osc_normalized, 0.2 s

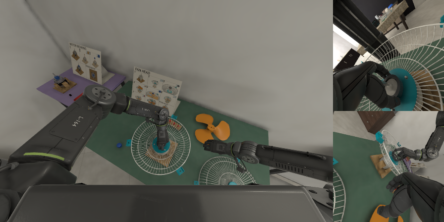R 313 -253 152, 26 -4 -97, 25 97 3, 46, tips 13 10 105, 17 69 105, 4 69 105, -11 69 102, -23 71 92. L 358 32 132, 0 -1 -100, 100 8 0, 50, tips 12 -7 104, 19 -69 105, 5 -70 105, -8 -35 48, -18 -34 43. Base. Head 0 54. Camera 127 -2 790, 58 0 -81, 0 -100 0

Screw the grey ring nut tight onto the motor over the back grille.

[-0.002, -0.002, 0.000, 0.000, 0.000, 0.000, -0.15, 0.000, 0.000, 0.000, 0.000, 0.000, 0.000, 0.000, 0.000, 0.000, 0.000, 0.000, 0.000, 0.000, 0.000, 0.000, 0.004, -0.002, 0.000, 0.001, -0.005, -0.651, 0.13, 0.000, 0.000, 0.000, 0.000, 0.000, 0.000, 0.000, 0.000, 0.000, 0.000, 0.000, 0.000, 0.000, 0.000, 0.000, 0.000, 0.000, 0.000, 0.000, 0.000]
